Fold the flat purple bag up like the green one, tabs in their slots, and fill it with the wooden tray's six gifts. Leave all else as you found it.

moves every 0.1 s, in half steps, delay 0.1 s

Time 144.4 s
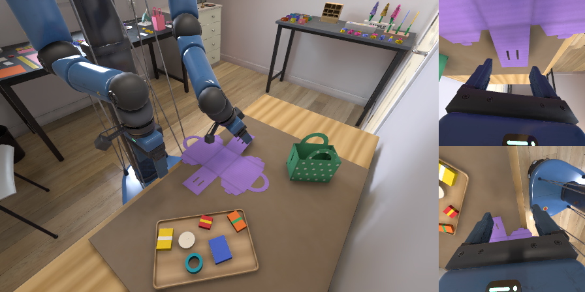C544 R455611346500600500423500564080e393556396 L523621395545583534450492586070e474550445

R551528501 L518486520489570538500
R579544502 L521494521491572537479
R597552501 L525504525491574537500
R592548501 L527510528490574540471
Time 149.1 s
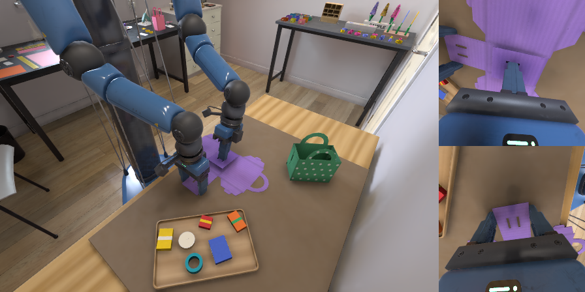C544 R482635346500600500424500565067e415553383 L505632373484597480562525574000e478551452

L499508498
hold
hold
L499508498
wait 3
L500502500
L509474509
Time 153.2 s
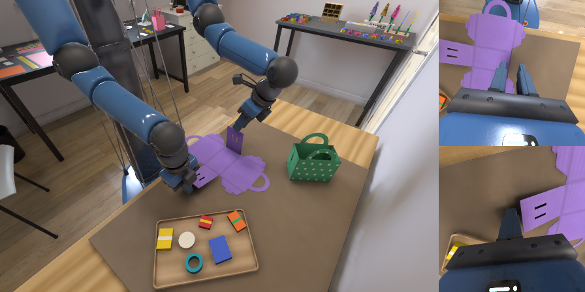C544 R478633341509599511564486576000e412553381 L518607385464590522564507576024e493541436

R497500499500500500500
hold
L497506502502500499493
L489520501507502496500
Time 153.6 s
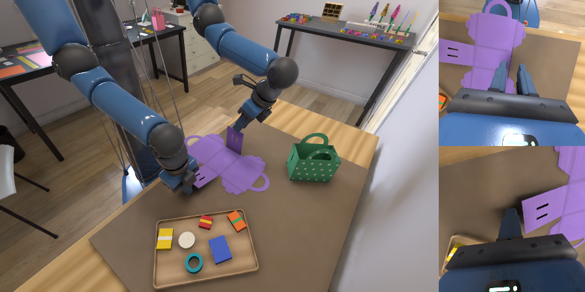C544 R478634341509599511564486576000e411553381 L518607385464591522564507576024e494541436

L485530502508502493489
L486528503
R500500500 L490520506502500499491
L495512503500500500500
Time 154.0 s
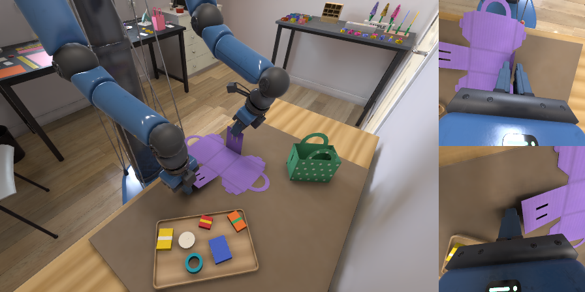C544 R478634341509599511564486576000e411553381 L515613385467591527565502576012e492541435

L498506501
hold
hold
L500500500500500500488
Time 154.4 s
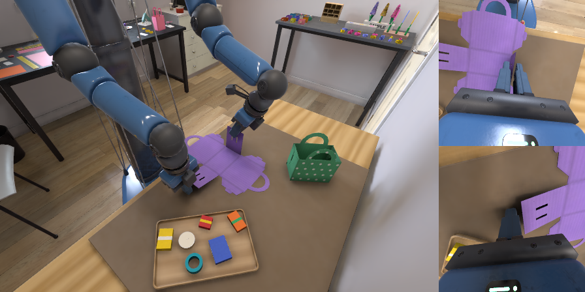C544 R478634341509599511564486576000e412553381 L515614386467591527565502576012e492541435

hold
hold
hold
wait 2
R507488508
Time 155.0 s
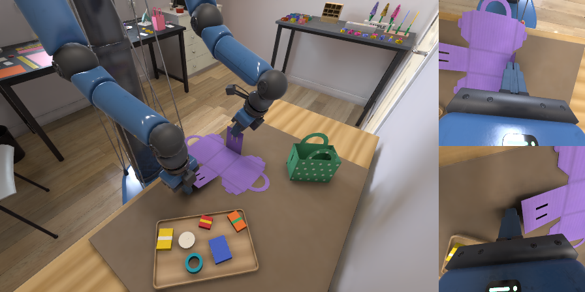C544 R478634341509599511564486576000e412553381 L515614386467590527565502576001e492541435

R511476515500502500500
R516460521
R520448523
R526444531502500499500
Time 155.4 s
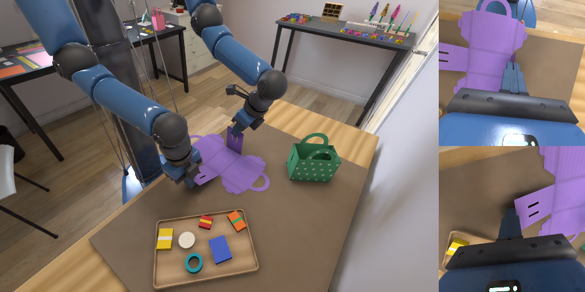C544 R481627344509599511564486575000e411554382 L515614386467591527565501576001e492541435

R533450539505500497500
R540458547511500491500
R546466554517500486500
R554484564522500481500
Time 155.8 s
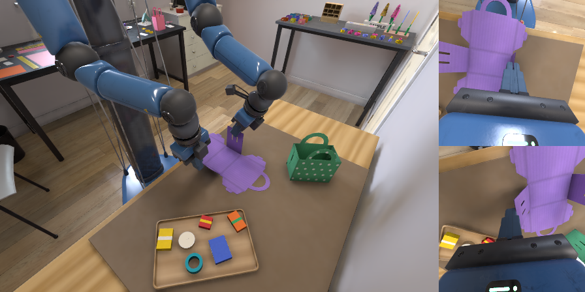C544 R488616352513598515564480574000e411554384 L515614386468591527565500576001e492541435

R560504570527500478500
R558526566528500475500 L500500500
R552542560526500476500
R542554550520500482500
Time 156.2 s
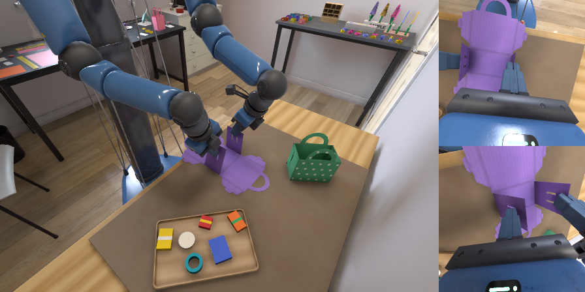C544 R500619366528590533559457569000e413553384 L515614386467590527565501576001e492541435

R531560535514500488500
R519552522
R511538512
R506522506
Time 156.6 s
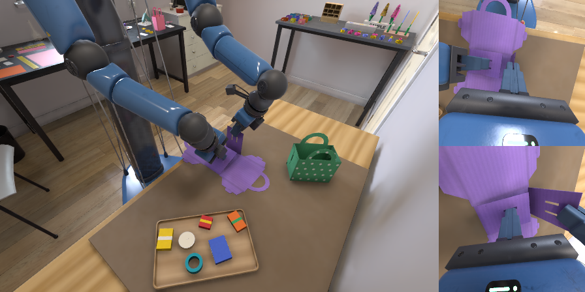C544 R506630373534585540555448565000e418552383 L515614386467591527565501576001e492541435

R502510503
hold
hold
hold
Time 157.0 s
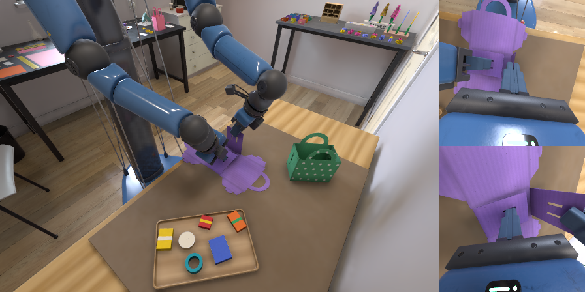C544 R506631374534585540555447565000e419552382 L515614386467591527565501576001e492541435

hold
R501508502
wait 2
R500502500
R491478489498500501500
R479446475496500505500
R462432457488500511500
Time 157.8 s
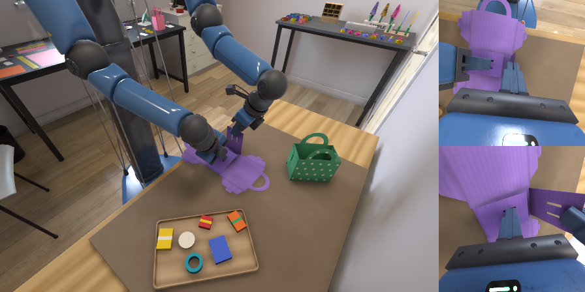C544 R506630373534585540555448565000e418552383 L515614385467591526565502576001e492541435

R446434441479500516510
R439446431475500521506
R439460427477498520512
R444466428481484511500
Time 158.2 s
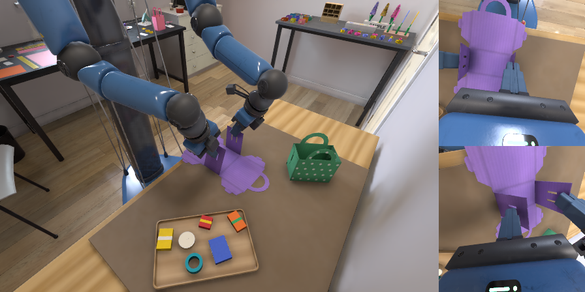C544 R496616362525592529560462571000e412554384 L515614386466591526565502576001e492541435

R456470437488466502510 L500500500498500497500
R478474460494452494500 L492498507490500487500
R496478480498442488500 L484496513480500477500
R504478491498434485503 L478496519475500471500
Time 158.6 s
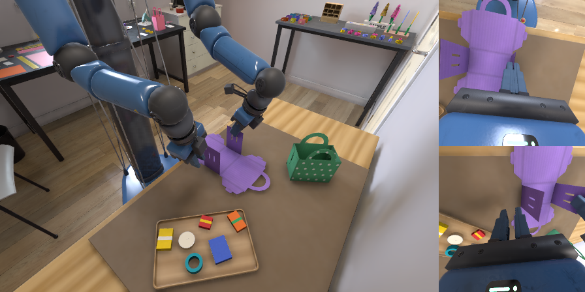C544 R487610349518595524542470586016e411553382 L514614386470593524565501576001e489544438

R510474492499424482500 L473498522467500461500
R511472491501412477504 L471502525461500455500
R509472488501406477500 L471508525460500453500
R509472488501408477503 L474514524460500453500
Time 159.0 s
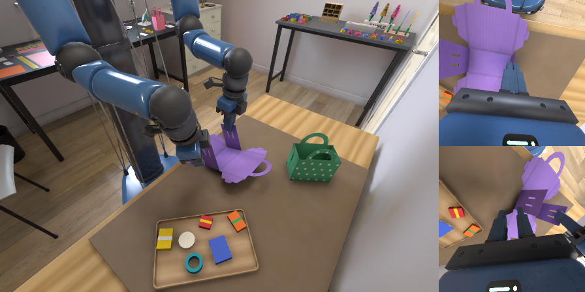C544 R488604347515593534484468594023e417551376 L509612391498600500565501576001e473554461

R509476488500420479500 L478520522459500452500
R507482492500438484500 L479524521459500452500
R504488495500464491500 L482528517460500453500
R502496499 L484530516461502455500
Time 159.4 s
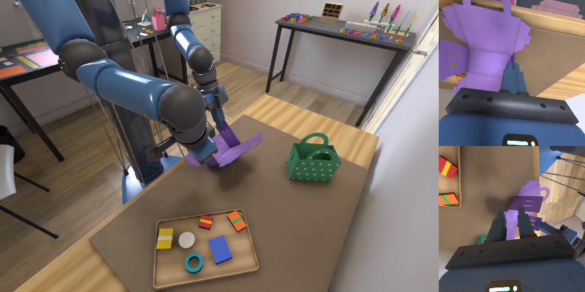C544 R490599345506591541430475567026e424548371 L504615395535589470565500576001e461555489

R500500500500498500500 L486530512465502458500
L488526507470502466500
L491516500483502482500
L496506500494502494500
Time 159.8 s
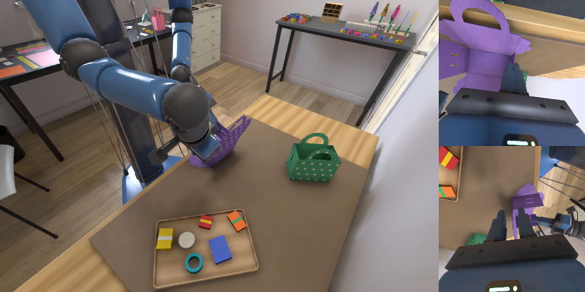C544 R490599345505591541426476563026e425547370 L501621398559563449566500575001e463552501

hold
hold
R508500523496506497500
R518502545494510494497
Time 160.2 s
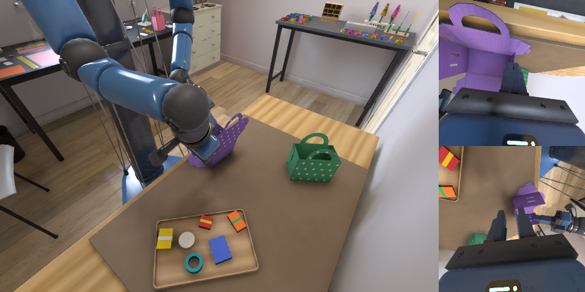C544 R490599344505591541426476563026e425547370 L501622398560560447566500575001e464552501

R528504555495508496500
R540504556
R545506553
R545506548500500500489
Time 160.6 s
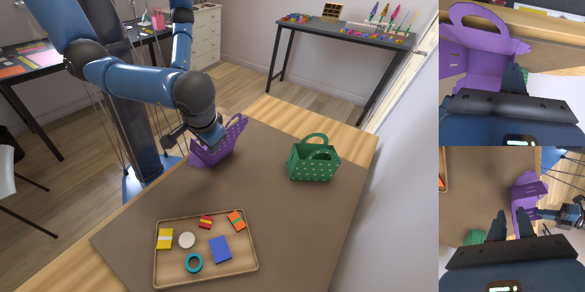C544 R496599355509592537429480567025e423549376 L501622398560560447566500575001e464552501

R538506539
R527504528
R515502519
R506502510499500498492
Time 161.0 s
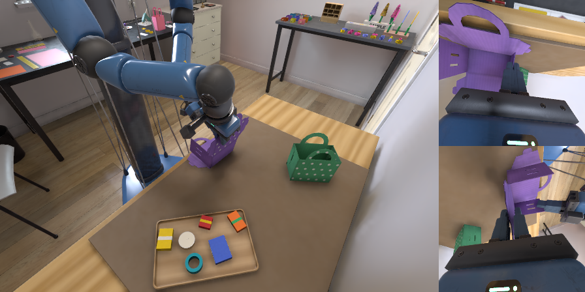C544 R505601364509592537429480568014e428548378 L501622398560560447566500575001e464552501

R502500503
L500500500500500500515
hold
hold
hold
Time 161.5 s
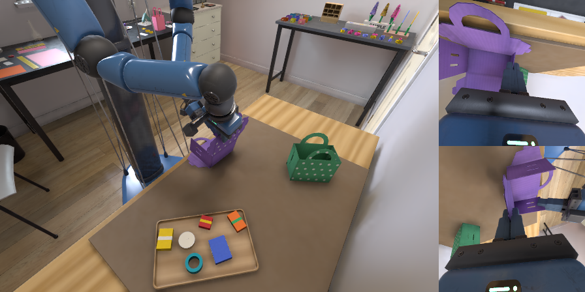C544 R506601365510593537429480568005e428548378 L501622398560560447566500575001e464552501

hold
hold
L497496502
L484480516
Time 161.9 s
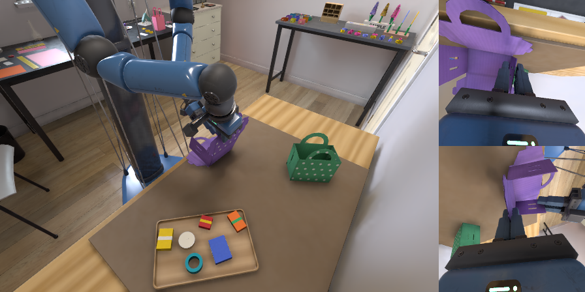C544 R506601365510592537429480568005e428548378 L501622398560560447566500575016e464552501

L473466529503504501500
L490470526510514501500
L513478516517524502500
L525482511522530502500
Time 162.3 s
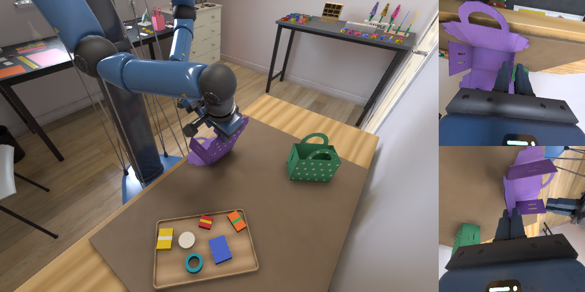C544 R506601365510592537429480568005e428548378 L498617402557563446570498571016e465550508

R502502499 L525482509521530500500
R503504498499500498500 L526484506521530500500
R504504495498500497500 L528486505521530500500
R504506495497498495500 L528486505521530500500
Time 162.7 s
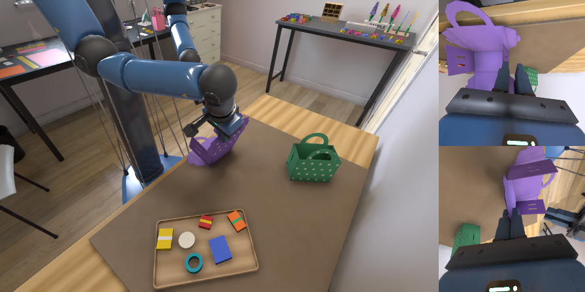C544 R506601365510592537429481568005e428548378 L503613404544572446584489553016e454549509

R506508494494498494500 L531486503523534501500
R508508493494498494500 L537482497529540502500
R508510493494498494500 L541480491533546502500
R509512491493498492500 L545482477538552502500
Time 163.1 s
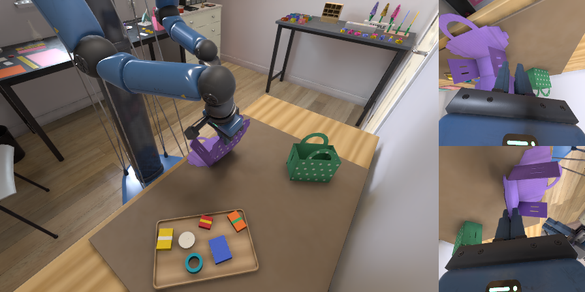C544 R507603364513593534427486567005e427548378 L511610405530582450595483528016e448551500

R510514490493498492500 L548482467540556503500
R512514489493496492500 L550480458540558503500
R511512491493496492500 L550482454540556503503
R511510491493498492500 L550480454540556503500
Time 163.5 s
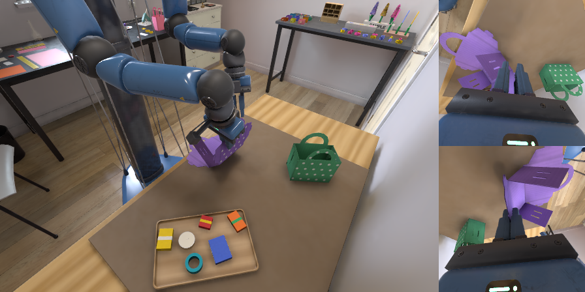C544 R510605362518594530425493566005e427549379 L521606398511594467597483482016e463556478

R510510492493498492500 L548478455540554503500
L542480461536546503500
L532484471526536502500
L517490486514520501500
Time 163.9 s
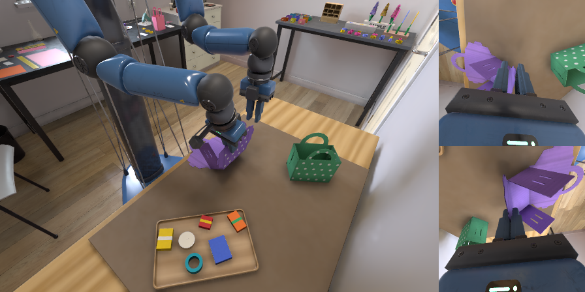C544 R512607361522594526424499565005e426549379 L532602389500600494582496442019e482551454

L505496497504506500500
hold
hold
hold
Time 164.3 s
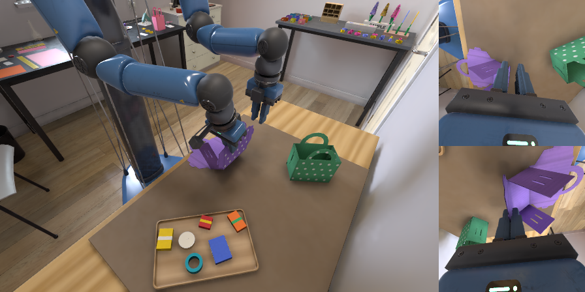C544 R511607361522594526424500565005e426549379 L534600387500600501576501435019e485549449

hold
L499502498500498500497
L491516496500482500500
L485528494500468500500
